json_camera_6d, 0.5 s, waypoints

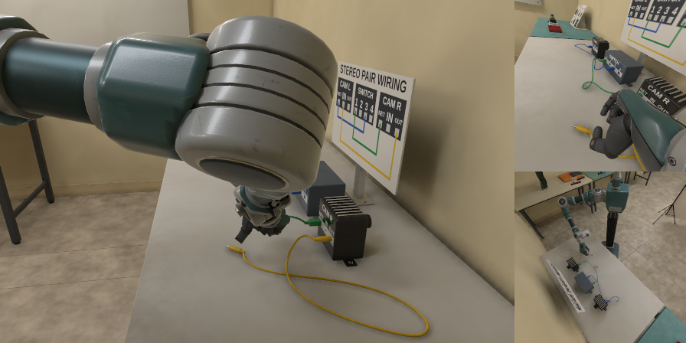R -17 131 757, -36 71 60, 53 -37 76, 12, tips 18 28 106, 17 66 108, 6 43 74, -10 40 66, -22 39 60. Base. Camera 463, 0 -93 -37
{"arm": {"position": [-0.017, 0.131, 0.757], "rotation": [-0.766, -0.593, 0.248, 0.534, -0.372, 0.759], "gripper": 0.012, "thumb": [0.018, 0.028, 0.106], "index": [0.017, 0.066, 0.108], "middle": [0.006, 0.043, 0.074], "ring": [-0.010, 0.040, 0.066], "little": [-0.022, 0.039, 0.060]}, "base": [0.000, 0.000, 0.000]}

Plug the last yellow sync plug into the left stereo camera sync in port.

{"arm": {"position": [-0.048, 0.186, 0.796], "rotation": [-0.763, -0.597, 0.247, 0.536, -0.372, 0.758], "gripper": 0.012, "thumb": [0.017, 0.026, 0.107], "index": [0.017, 0.066, 0.108], "middle": [0.006, 0.043, 0.074], "ring": [-0.010, 0.040, 0.065], "little": [-0.021, 0.039, 0.060]}, "base": [0.000, 0.000, 0.000]}
